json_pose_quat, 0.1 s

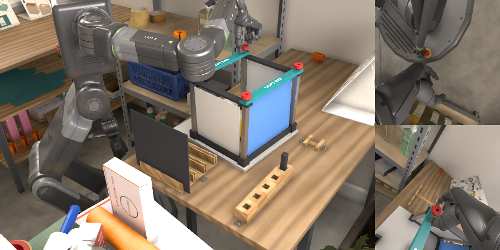R 520 -176 1070, 0 -2 -100, 87 49 -1, 20, tips 15 22 124, 15 71 126, 7 43 73, -10 41 63, -22 40 57. L 55 309 388, 14 72 -68, -8 69 72, 27, tips 15 -17 124, 15 -76 126, 7 -44 74, -10 -40 66, -21 -39 59. Base. Camera -69 -1364 1629, 24 79 -56, 95 -32 -5
{"right": {"position": [0.520, -0.176, 1.070], "rotation": [0.006, 0.503, 0.864, -0.009], "gripper": 0.020, "thumb": [0.015, 0.022, 0.124], "index": [0.015, 0.071, 0.126], "middle": [0.007, 0.043, 0.073], "ring": [-0.010, 0.041, 0.063], "little": [-0.022, 0.040, 0.057]}, "left": {"position": [0.055, 0.309, 0.388], "rotation": [0.080, -0.010, 0.916, 0.393], "gripper": 0.027, "thumb": [0.015, -0.017, 0.124], "index": [0.015, -0.076, 0.126], "middle": [0.007, -0.044, 0.074], "ring": [-0.010, -0.040, 0.066], "little": [-0.021, -0.039, 0.059]}, "base": [0.000, 0.000, 0.000]}

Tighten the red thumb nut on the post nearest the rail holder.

{"right": {"position": [0.521, -0.176, 1.071], "rotation": [0.007, 0.290, 0.957, -0.003], "thumb": [0.016, 0.022, 0.125], "middle": [0.006, 0.043, 0.075], "ring": [-0.010, 0.041, 0.065], "little": [-0.022, 0.040, 0.058]}, "left": {"position": [0.056, 0.309, 0.388], "index": [0.015, -0.075, 0.126], "ring": [-0.010, -0.040, 0.065]}}
